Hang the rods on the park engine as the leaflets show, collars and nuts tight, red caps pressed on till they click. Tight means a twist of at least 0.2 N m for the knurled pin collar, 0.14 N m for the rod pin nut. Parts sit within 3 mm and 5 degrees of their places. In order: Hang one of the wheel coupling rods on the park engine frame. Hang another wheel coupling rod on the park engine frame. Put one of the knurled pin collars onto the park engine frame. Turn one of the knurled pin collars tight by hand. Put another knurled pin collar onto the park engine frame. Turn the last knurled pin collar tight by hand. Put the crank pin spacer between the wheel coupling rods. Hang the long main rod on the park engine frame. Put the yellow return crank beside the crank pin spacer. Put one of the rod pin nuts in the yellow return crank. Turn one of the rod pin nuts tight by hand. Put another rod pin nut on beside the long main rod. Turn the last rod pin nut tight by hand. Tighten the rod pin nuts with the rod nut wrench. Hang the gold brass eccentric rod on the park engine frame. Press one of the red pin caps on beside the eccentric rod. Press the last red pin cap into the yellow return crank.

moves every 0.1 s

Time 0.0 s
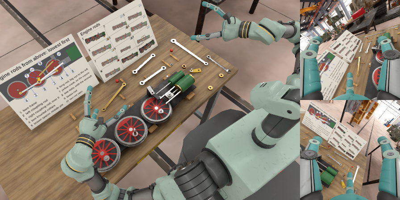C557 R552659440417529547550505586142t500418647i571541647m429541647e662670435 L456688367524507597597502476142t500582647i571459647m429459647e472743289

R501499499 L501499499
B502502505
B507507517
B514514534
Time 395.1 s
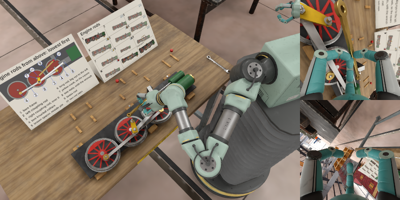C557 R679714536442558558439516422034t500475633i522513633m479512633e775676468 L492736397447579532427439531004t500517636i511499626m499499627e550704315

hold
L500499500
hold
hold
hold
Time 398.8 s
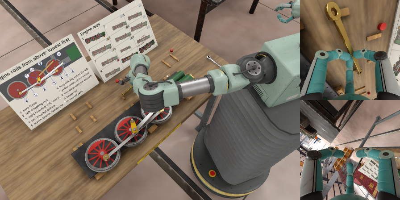C557 R679714536442558558439516422034t500475633i522513633m479512633e775676468 L479761442485597519414478546004t500517637i510498629m498498629e502677367

hold
L501498498500503498500
L501499498501505495500
L501499497501507493500
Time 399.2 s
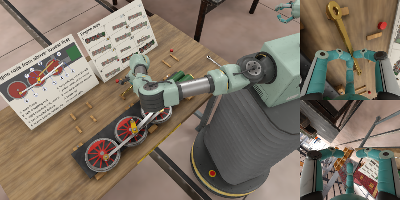C557 R679714536442558558439516422034t500475633i522513633m479512633e775676468 L479761442487597519415479548004t500517637i510499628m498499629e502677367

L501499497502508492500
L501499497502508492500
L501499498502506493500
L501500498501504496500
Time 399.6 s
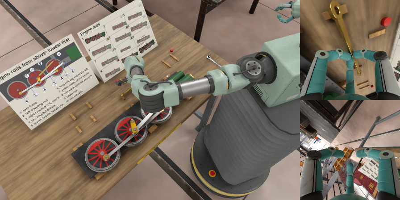C557 R679714536442558558439516422034t500475633i522513633m479512633e775676468 L480761441498598522418486555003t500517637i510500628m498499628e502677367

L501501499
L501502499
L501502499
Lt500483486i487502494m513507491
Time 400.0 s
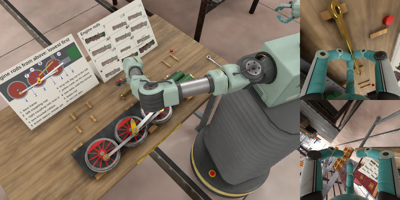C557 R679714536442558558439516422034t500475633i522513633m479512633e775676468 L480762441500598522419487557003t500517637i510500628m498500628e502677367

Lt500484487i488501495m512506493
hold
Lt500483486i487502494m513507491
hold
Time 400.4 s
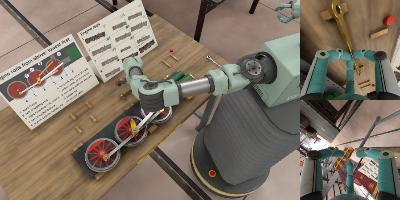C557 R679714536442558558439516422034t500475633i522513633m479512633e775676468 L480762441499598522419487556003t500517637i510500628m498500629e502677367

hold
Lt500484487i490503494m510505492
Lt500495491i500497499m498498499
Lt500507494i511491503m483489503
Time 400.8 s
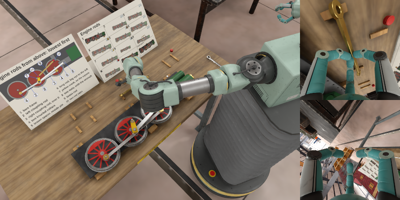C557 R679714536442558558439516422034t500475633i522513633m479512633e775676468 L480762441499598522419487556003t500517637i510500628m498500629e502677367

Lt500511496i515488505m479487504
Lt500512498i514489505m476488504
Lt500507500m487493502
Lt500502501i503496501m495497501
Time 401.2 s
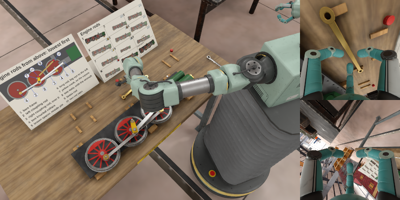C557 R679714536442558558439516422034t500475633i522513633m479512633e775676468 L480762441500598522419487556040t500529632i524488632m476486632e502677367

Lt500499500
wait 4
L501498500
hold
L501497500
L501497499
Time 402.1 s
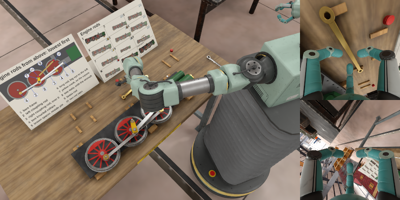C557 R679714536442558558439516422034t500475633i522513633m479512633e775676468 L480762441500598522419487556040t500528632i524486633m476486633e502677367

hold
L500497499
hold
hold
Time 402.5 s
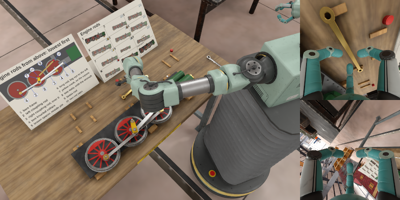C557 R679714536442558558439516422034t500475633i522513633m479512633e775676468 L480762441500598522419487556040t500528632i524486633m476486633e502677367

L501498499
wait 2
L500501500492503499500
L500504501484506498500
Re499500501 L500509502479508497500e490495550
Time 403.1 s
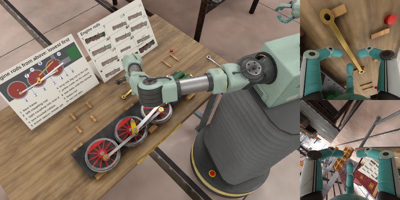C557 R679714536442558558439516422034t500475633i522513633m479512633e775676468 L480763441502599512421494561040t500528632i524486633m476486633e501675371

L500512502480508496500
L501510501486506497500
hold
hold
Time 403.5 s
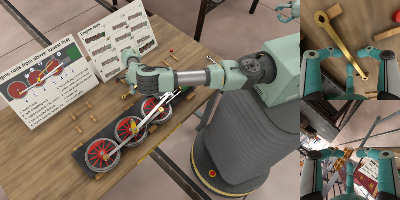C557 R679714536442558557439516422034t500475633i522513633m479512633e775676468 L480766441505600497425506565040t500528632i525486633m476486633e499675384

hold
hold
hold
hold
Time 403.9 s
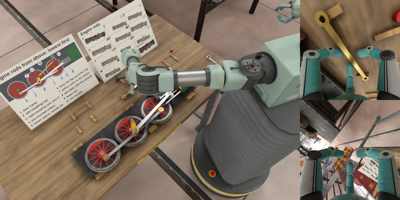C557 R679714536442558558439516422034t500475633i522513633m479512633e775676468 L480766441505600497425506566040t500528632i525486633m476486633e499675384

Lt500496500i496502500m504503500
Lt500495500
Li495503500m504503500
Lt500497500i495503500m505503500
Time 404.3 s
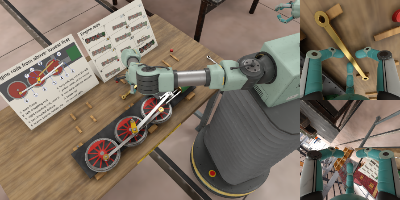C557 R679714536442558558439516422034t500475633i522513633m479512633e775676468 L480766441505600497425506566031t500523632i520488633m479488633e499675384

Lt500497500i495503500m505503500
Li495503500m505503500
Lt500497500i495503499m505503499
Lt500497500i495503499m505503499
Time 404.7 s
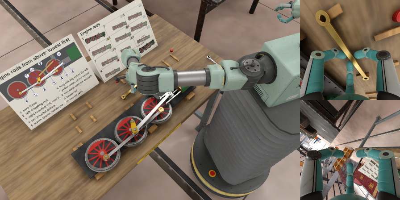C557 R679714536442558558439516422034t500475633i522513633m479512633e775676468 L480766441505600497425506566021t500520632i515491633m485491633e499675384

Lt500496500i495503500m505503500
Lt500496500m504502500
Lt500501500i496503500m499500500
Li495503500
hold
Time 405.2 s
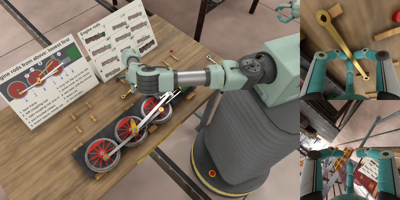C557 R679714536442558558439516422034t500475633i522513633m479512633e775676468 L480766441505600497425506566016t500519633i511493634m487492633e499675384

Li495504499
Li495504499
Lt500496499i496503497m503502498
Lt500491496i491506492m509505494
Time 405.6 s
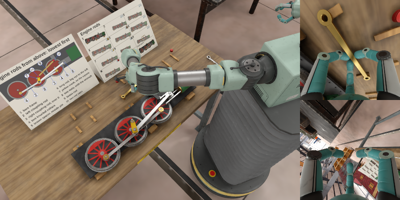C557 R679714536442558558439516422034t500475633i522513633m479512633e775676468 L480766441505600497425506566013t500520633i507495634m486493632e499675384

Lt500487492i487509486m515508489
Lt500487492i486510486m514508490
Lt500487492m511507492
Li488510490m511507492
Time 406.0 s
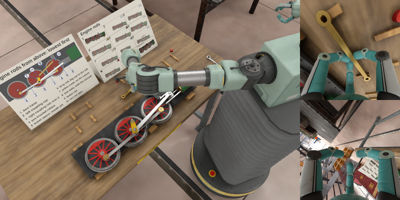C557 R679714536442558558439516422034t500475633i522513633m479512633e775676468 L480766441505600497425506566007t500517632i504495631m492495630e499675384

Lm511507491
Li489510490
hold
hold
L501495499
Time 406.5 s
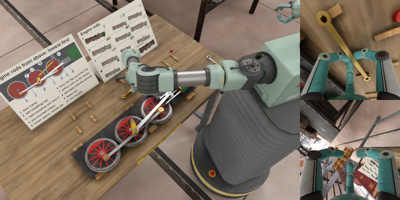C557 R679714536442558558439516422034t500475633i522513633m479512633e775676468 L480766441505600497425506566006t500517632i504495631m492495630e499675384

L501491499i489510490m512507490
L500485499
L501478499
L502467496
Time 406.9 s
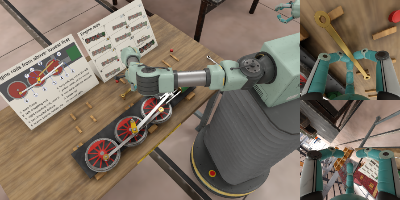C557 R679714536442558558439516422034t500475633i522513633m479512633e775676468 L480763441505600497425506566006t500517632i504495631m492495630e499674382

L504456491500499500500
L506447478500498501500
L510443466500496502500
L514446452501495502500i490510491m511507491
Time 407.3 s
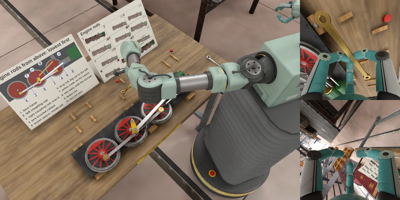C557 R679714536442558558439516422034t500475633i522513633m479512633e775676468 L481747436504600497423505564006t500517632i504495631m492495630e501674372

L517452443501494502500
L519462435502494502500
L519471431502493503500e531527438
L520483430502493503500e537526437
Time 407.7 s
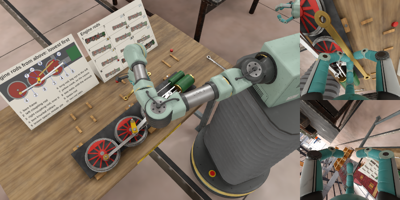C557 R679714536442557558439516422034t500475633i522513633m479512633e775676468 L486735419502600500420502560006t500517632i504495631m492495630e509681350

L519495433501493503500e539524443
L516508447501495502500e534518456
L511515464500497501500e525513470
L506513481t500487491i491511492m512507490
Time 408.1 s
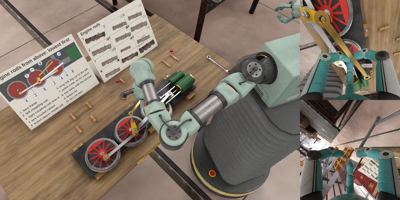C557 R679714536442557558439516422034t500475633i522513633m479512633e775676468 L491735398498600502416497554006t500517633i504495631m492495630e521688334

L503508492499499500500
hold
hold
hold
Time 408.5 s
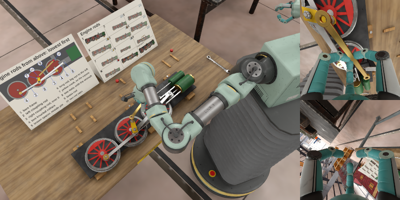C557 R679714536442558558439516422034t500475633i522513633m479512633e775676468 L492737396498600501415498553006t500517632i504495632m492495630e522689332

hold
hold
hold
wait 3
L500498499502500500500
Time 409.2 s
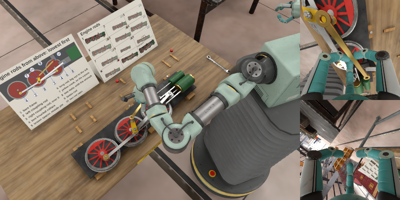C557 R679714536442558558439516422034t500475633i522513633m479512633e775676468 L492737396498600501415498553006t500517632i504495632m492495630e522689332

L500498499503500500500
L500500499504500500500
L500502499
L501504500
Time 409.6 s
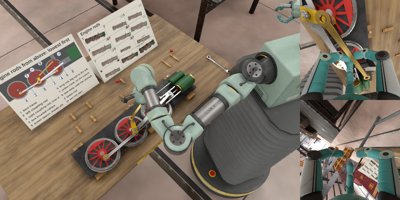C557 R679714536442558558439516422034t500475633i522513633m479512633e775676468 L492738396498600505415496553006t500517632i504495632m492495630e523690331

L501505500t500486490i492511492m511507490
L501505500
L501505499
L501505499
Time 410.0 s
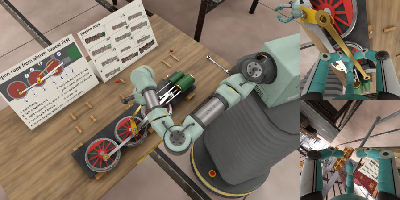C557 R679714536442558558439516422034t500475633i522513633m479512633e775676468 L492740396498600505415496553006t500517632i504495632m492495630e524691331

L501505499
L501506499
L500506499
L501506499i492511494
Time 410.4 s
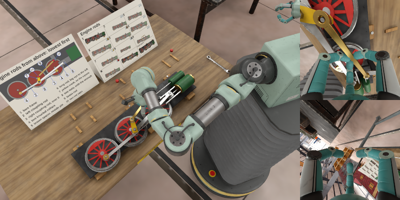C557 R679714536442558558439516422034t500475633i522513633m479512633e775676468 L492743396499600505415496553006t500517632i504495631m492495630e524692331

L501505499
L501504499
hold
hold
hold
